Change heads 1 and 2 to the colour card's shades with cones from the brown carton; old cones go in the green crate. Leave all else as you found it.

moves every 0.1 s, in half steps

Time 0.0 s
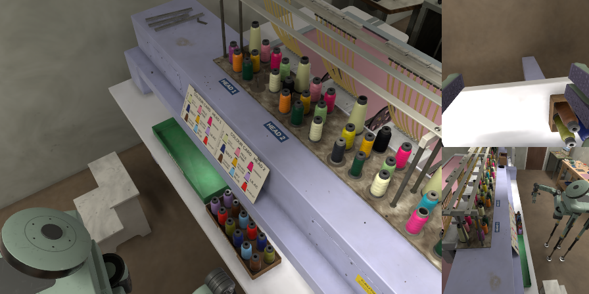C548 R478833360500600500458500591120e406801314

hold
R500494500
R500482500e500482500
R500466500e500464500
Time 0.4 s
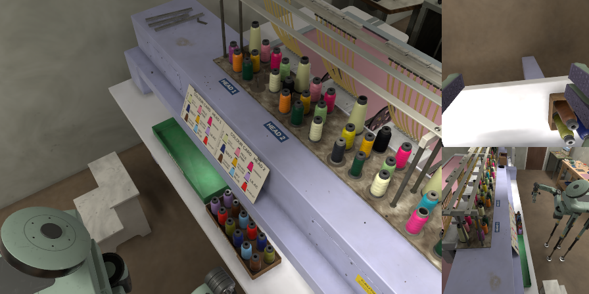C548 R478829360500600500458500591120e406800314

R500452500e500454500
R500448500e500454502
R500452500e500456502
R500462500e500462500
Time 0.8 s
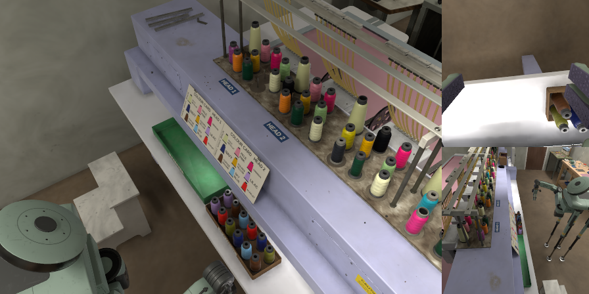C548 R478819360500600500458500591120e406789314

R500466500e500464498
R500474500e499466496
R500488500
hold
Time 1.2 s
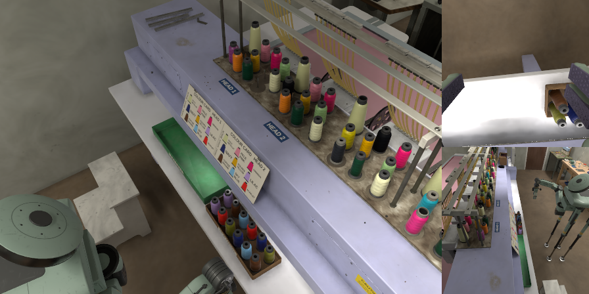C548 R478815360500600500458500591120e406783314

hold
hold
hold
hold
R505498503500500498500
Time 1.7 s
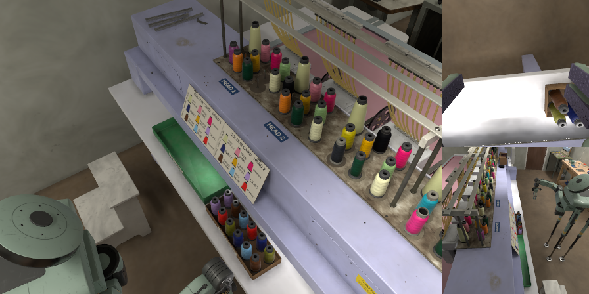C548 R478815360500600500458500591120e406783314

R512496508501500494500
R522490518502498489500
R533486528501496485500
R543480538502496481500
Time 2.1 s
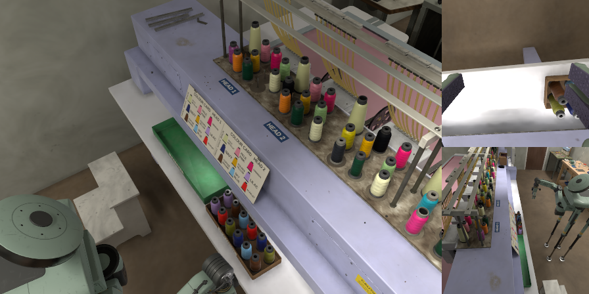C548 R482813364507600501457503590120e408783315

R551472548505496474500
R562460558507494468500
R568450571509492463500
R571440585512492459500e541504522
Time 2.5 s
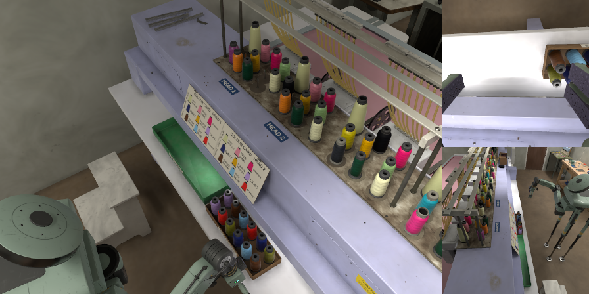C548 R495804376528596506454508588120e415783319

R572424599515490454500e547506527
R571408612518488451500e549506530
R564388625523484446500e553506536
R554370636529482443500e552504540
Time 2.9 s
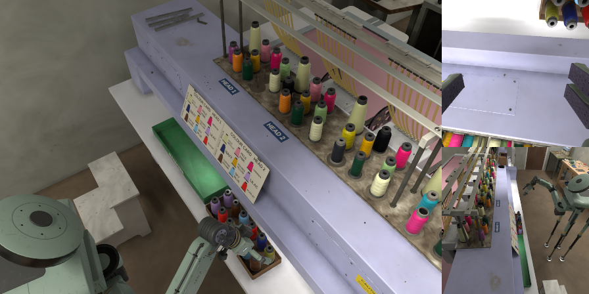C548 R510785400558578522450513586120e427783326

R537354643533480442500e553504546
R518334650538476441500e556506551
R494314651542474438500e555508556
R471292643549472432500
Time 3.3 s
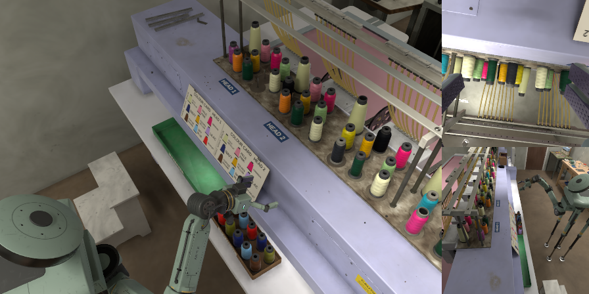C548 R514749433578539549442514580120e439783338

R460290609548476430500
R467308554540486430500e528506537
R477336509530498430500e511504514
R482364481520506430500e500502498
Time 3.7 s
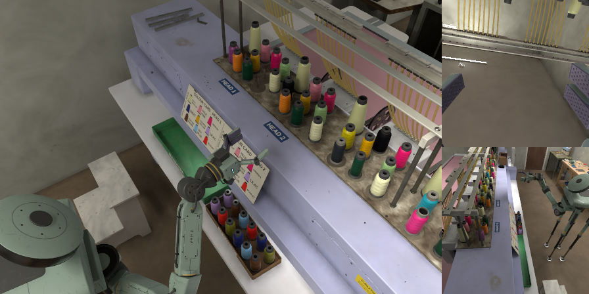C548 R508708447577483561442521579120e445782347

R475380471509510427500e494500489
R465400473501510426500e491500486
R451416482492508426500e489498486
R442436496484508428500e489498486
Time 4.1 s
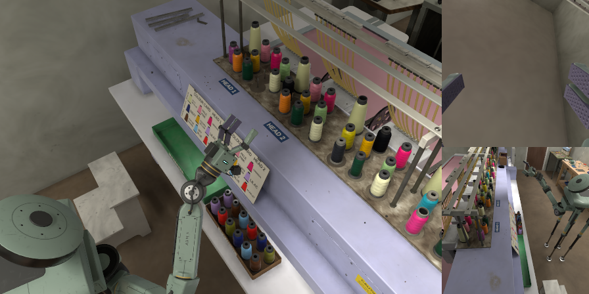C548 R500686442561445557465545582120e442781344

R437458510477508429500e492496490
R434482524469508433500e492498490
R436508536462506437500e492498490
R439530548456506440500
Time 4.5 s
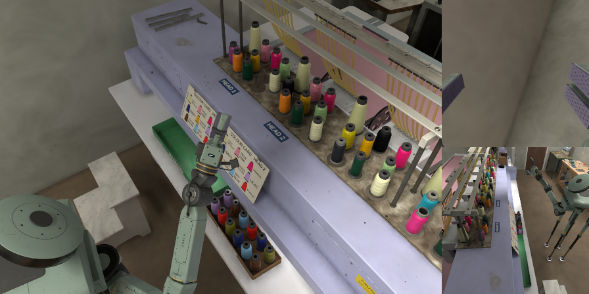C548 R486681447533435568499572569120e439779342

R438548554451508441500
R439562560447508444500e493494497
R443570559446508448500e498498502
R456580554446510450500e501498504
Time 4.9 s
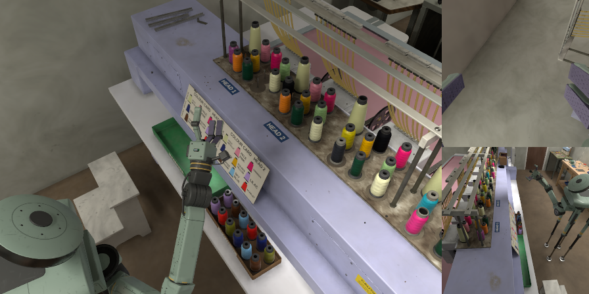C548 R473693459514455588537585537120e438778341

R469586546447514452500e500498502
R486586532448518456500e503498503
R505586522448522458500e500498502
R521580510451524461500e501496504
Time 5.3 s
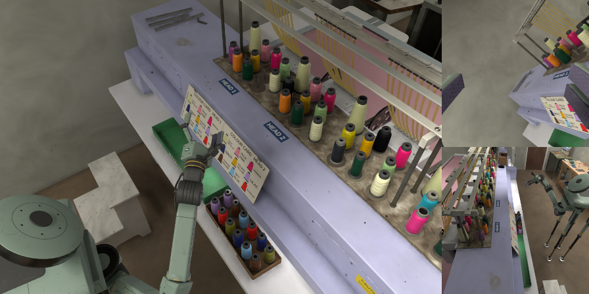C548 R470712467517487598567574498120e438778341

R533572499454526465500e501496504
R543560489458530468500e501496504
R549550479461534472500e498496502
R553540468465534473500e498494502
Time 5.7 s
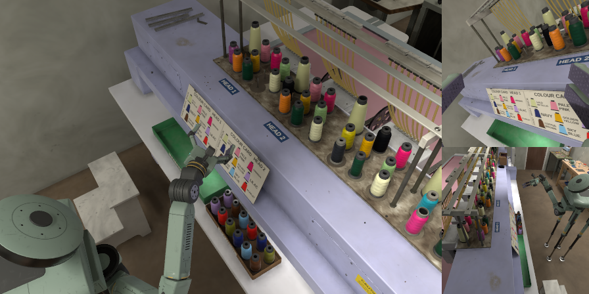C548 R478726465538511592578549461120e438778342

R551530462468534476500e498496500
R552520456473536477500e498494502
R548510455477534478500e498496502
R543502452480534482500e498496502
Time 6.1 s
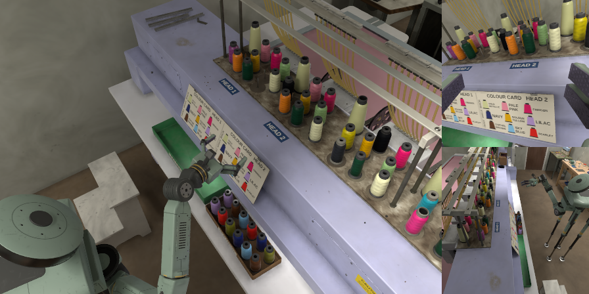C548 R490731456563520575571524434120e438777342

R539498453482532483500e498494502
R533492454486530485500e498494502
R527490455489528486500e498496500
R522488459491524488500e498498500
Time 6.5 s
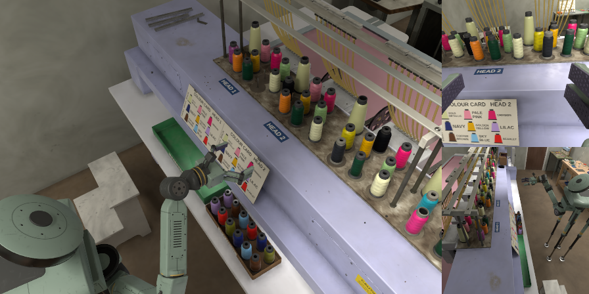C548 R497729445580519557557509418120e438777342

R519488463494522489500e498498500
R514490468494518491500e498498502
R509492476494514493500e500498502
R508492482497512495500e500496502
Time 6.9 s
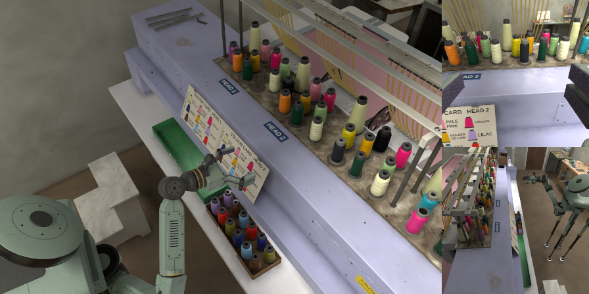C548 R500727438588515545545501411120e438777342

R506494489e498496500
R503498493500504498500e498498500
hold
hold
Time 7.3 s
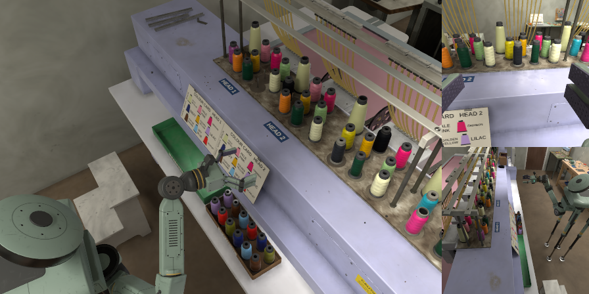C548 R501726436590514541542500409120e438776342

hold
B501502500
B503506502
B506512503
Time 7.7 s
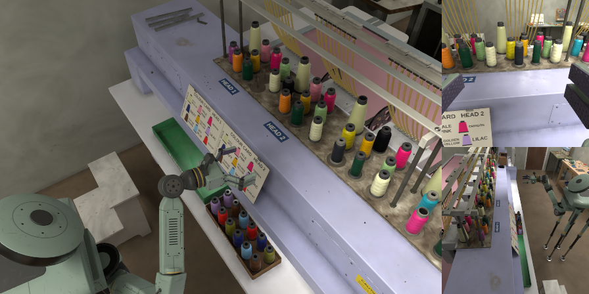C548 R501726439590514542542500409120e438776344

B509518504
B512523505
B514527507
B516531507
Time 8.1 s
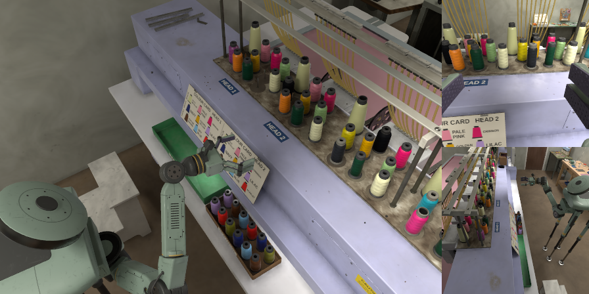C548 R500726454589514543544500410120e438776356

B518534508
B520537509
B520539510
B521541510
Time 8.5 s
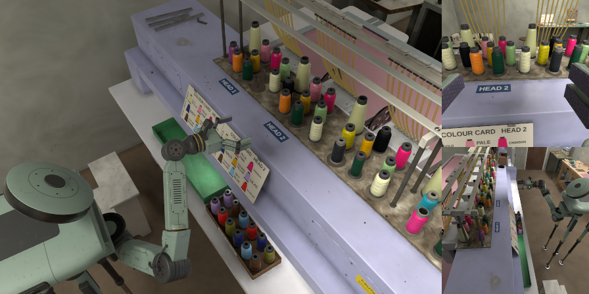C548 R498727477588514546546500411120e439776377

B522543510
B522542510
B522542510
B520540509
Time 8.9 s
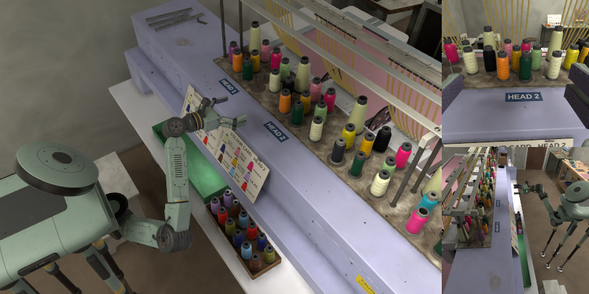C548 R496727504586514548549500413120e440776402

B519539509
B519537509
B517532508
B515529507
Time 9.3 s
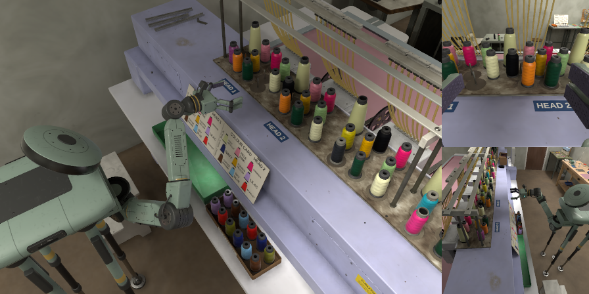C548 R493727525585514551551500414120e439776423

B512524506
B510519505
B508514503
B505509502
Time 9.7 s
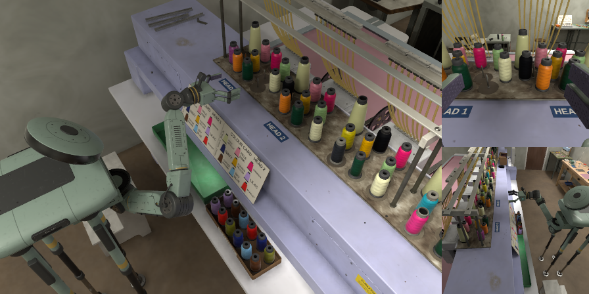C548 R491727536584514552552500415120e439776434

B502504501
hold
hold
hold
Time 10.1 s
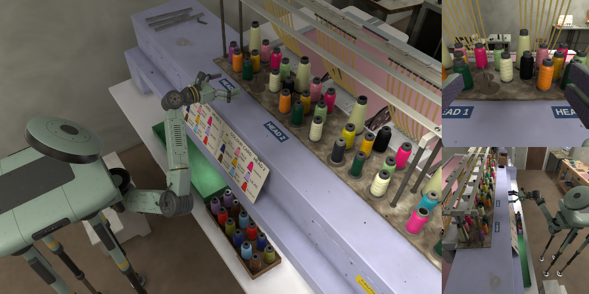C548 R491726536584514552552500415120e439776436

hold
hold
hold
R502506520500496502460e519512521
R505514542498492502460e534520542
